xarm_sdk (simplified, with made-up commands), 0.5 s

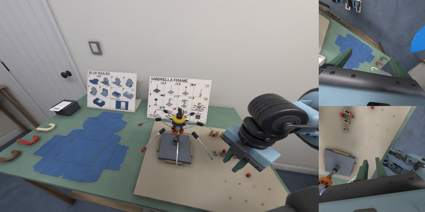R 304 -285 1001, -2 7 -100, -97 -23 1, 22. L 371 466 1292, 0 0 -100, 0 100 0, 110. Base. Head -12 36. Camera 186 -19 1358, 79 -17 -59, -21 -98 0
right.set_servo_cartesian([303.8, -285.3, 1000.6, 179.7, 4.1, -76.8])
right.set_gripper_position(171)
left.set_servo_cartesian([371.1, 466.1, 1291.7, -179.9, 0.0, -179.9])
left.set_gripper_position(850)
base.move(0.0, 0.0, 0.0)
head.move(-12.2, 35.8)

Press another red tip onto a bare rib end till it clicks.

right.set_servo_cartesian([298.4, -409.2, 924.6, 179.9, 0.9, -81.0])
left.set_servo_cartesian([371.2, 466.3, 1292.2, -179.9, 0.0, -179.9])
